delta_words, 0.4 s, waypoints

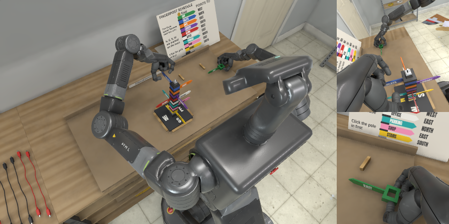R 337 990 953, -39 89 -23, -51 0 86, 16, tips 17 24 106, 17 67 107, 6 43 72, -9 40 65, -21 39 58. L -7 710 626, 25 92 -30, -75 -1 -66, 25, tips 17 -19 106, 16 -74 107, 6 -44 67, -10 -42 59, -21 -40 53. Base. Camera 1004, 1 85 53, 100 -1 0

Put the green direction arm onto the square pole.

R left 5 up 27 near 6 tipnear 1 tipright 1 close 15t501512496i502488495m500500496r500500496l501501496 L left 106 down 25 near 40 tipaway 2 ccw 29 tipleft 10 close 1t500499500i500500500m500500507r500501505l500501505
